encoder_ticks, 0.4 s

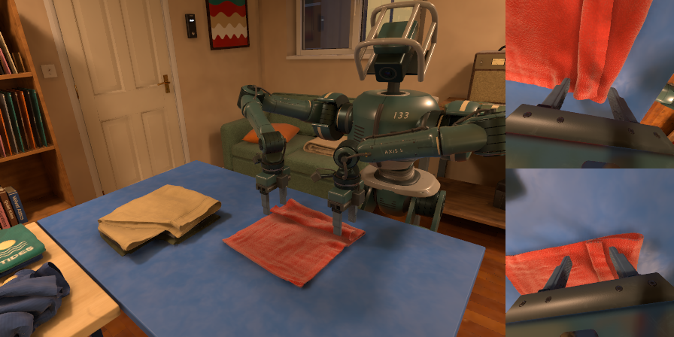R joints 114 40 -119 103 -74 74 -31, 452 -184 823, -2 0 -100, -100 4 2, 70. L joints 107 20 -108 100 105 -76 -17, 420 36 821, -2 0 -100, -100 4 2, 70. Torso joints 244. Base. Camera 1146 369 1311, -68 -63 -37, -66 75 -6
3344,2503,693,3225,1211,2894,1690,70,3261,2270,820,3186,3244,1180,1860,70,244,0,0,2048

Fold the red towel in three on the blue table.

3347,2502,692,3239,1200,2885,1707,70,3261,2267,820,3191,3235,1186,1870,70,244,0,0,2048
